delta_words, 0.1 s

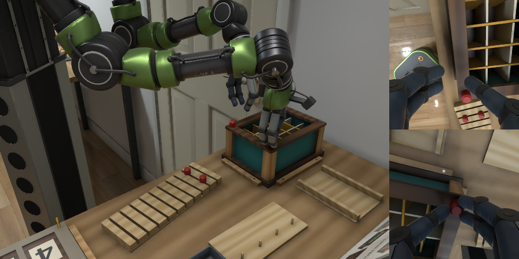R 177 436 724, -4 100 -3, -54 -4 -84, 11, tips 0 -14 145, 12 14 147, -12 14 147. L 123 410 874, 2 100 -1, 44 -2 -90, 26, tips 0 22 145, 12 -21 147, -12 -21 147. Base. Camera 566, -1 49 87, 100 2 0

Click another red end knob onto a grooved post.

R left 9 up 33 near 6 open 7t500495499i500505499m500506499 L left 59 down 9 near 54 cw 13 tipleft 1 open 1t500500500i500500500m500500500 B500500500
